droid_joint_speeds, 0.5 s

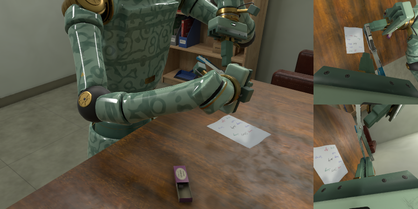R joints 54 29 -27 86 135 -88 61, 574 -91 151, 1 97 -25, 15 25 96, 4. L joints 76 13 -53 117 98 -122 -81, 486 -41 185, 30 -46 -83, -47 -84 29, 0. Torso joints 199. Camera 818 -778 445, -56 70 -45, 78 63 1

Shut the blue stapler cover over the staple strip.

[0.00, 0.00, 0.00, -0.01, 0.00, 0.00, 0.00, 1.00, -0.68, 0.01, -0.26, 0.58, -1.34, 0.47, -1.01, 1.00, 0.001]
